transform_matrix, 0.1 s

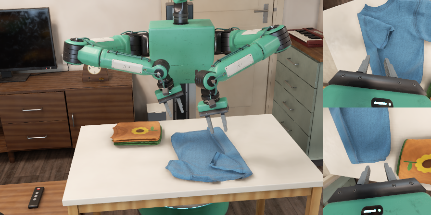R 465 -43 906, -5 29 -96, 17 -94 -30, 43. L 641 120 904, 6 24 -97, -21 -95 -24, 43. Base. Camera 2009 -78 1586, -92 -2 -39, 0 100 -3
right matrix: 0.985 0.168 -0.050 0.465 0.175 -0.940 0.292 -0.043 0.003 -0.296 -0.955 0.906; gripper: 0.043
left matrix: 0.976 -0.210 0.062 0.641 -0.218 -0.947 0.237 0.120 0.009 -0.244 -0.970 0.904; gripper: 0.043
base: 0.000 0.000 0.000

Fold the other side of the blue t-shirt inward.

right matrix: 0.983 0.178 -0.047 0.480 0.184 -0.952 0.244 -0.074 -0.002 -0.248 -0.969 0.914
left matrix: 0.987 -0.156 0.033 0.616 -0.160 -0.967 0.198 0.140 0.000 -0.201 -0.980 0.911
